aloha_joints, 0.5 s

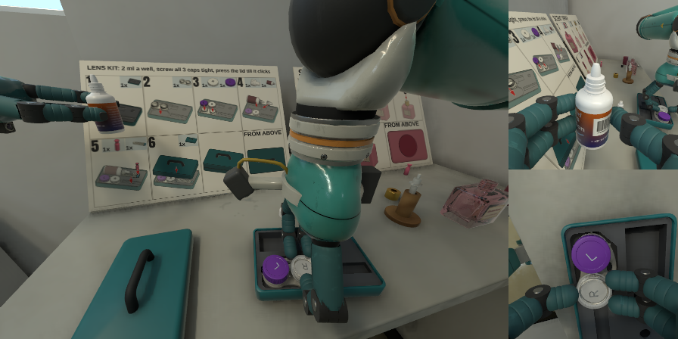R joints 71 50 -64 135 69 -97 111, 304 -109 23, -1 0 -100, 96 -26 -1, 22, tips 0 -21 129, 12 18 130, -12 20 131. L joints 107 75 -120 95 -150 -54 -42, 501 131 184, 6 -98 -18, -100 -6 -1, 26, tips 0 22 145, 12 -21 146, -12 -21 146. Torso joints 445. Base. Head -14 26. Camera 194 -23 216, 87 -22 -44, -25 -97 0
[1.866, 1.302, -2.087, 1.658, -2.612, -0.947, -0.733, 0.20, 0.000, 0.022, 0.145, 0.012, -0.021, 0.146, -0.012, -0.021, 0.146, 1.239, 0.870, -1.124, 2.353, 1.213, -1.686, 1.944, 0.18, 0.000, -0.021, 0.129, 0.012, 0.018, 0.130, -0.012, 0.020, 0.131, 0.445, 0.000, 0.000, 0.000, -0.249, 0.450]

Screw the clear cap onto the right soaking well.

[1.866, 1.302, -2.087, 1.658, -2.611, -0.947, -0.734, 0.09, 0.000, 0.009, 0.141, 0.012, -0.013, 0.144, -0.012, -0.010, 0.143, 1.242, 0.871, -1.125, 2.354, 1.215, -1.685, 1.925, 0.06, 0.000, -0.016, 0.127, 0.012, 0.014, 0.128, -0.012, 0.015, 0.129, 0.445, 0.000, 0.000, 0.000, -0.249, 0.448]
